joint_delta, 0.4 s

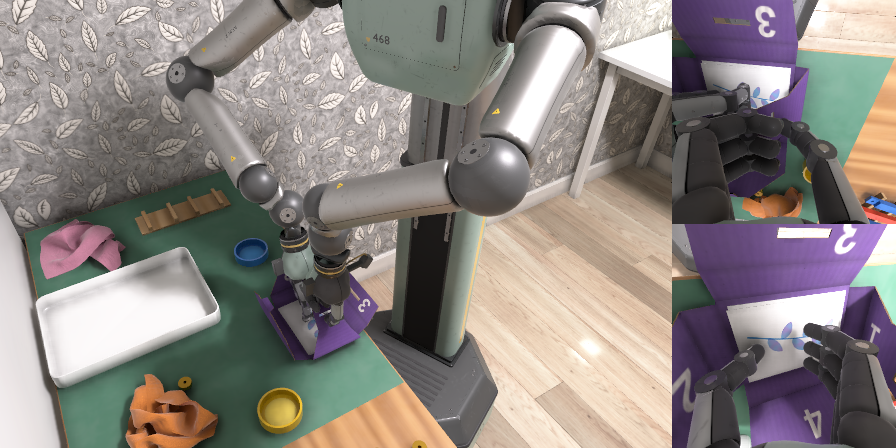R joints 47 41 -99 105 -37 -36 67, 359 -88 792, 13 27 -95, 40 86 30, 45, tips 0 -32 145, 23 31 146, 0 31 146, -23 30 146. L joints 76 10 -117 94 -58 -15 57, 403 1 854, -2 -7 -100, 42 90 -7, 0, tips 0 0 145, 23 -11 108, 0 -11 108, -23 -11 108. Torso joints 885. Base. Camera 982 449 1705, -62 -45 -64, -58 82 -2

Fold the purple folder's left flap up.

R497501497495514505486505t500496501i500500500m500500500r500500500 L492509492486514500478500t500500500i500501501m500499500r500500500 B500500500
